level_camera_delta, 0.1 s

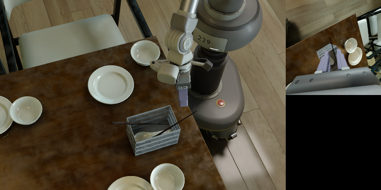R 187 1359 810, 14 89 -43, 4 -44 -90, 24. Camera 1563, 3 85 52, 100 -4 0

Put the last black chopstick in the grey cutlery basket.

R502455529493504515536
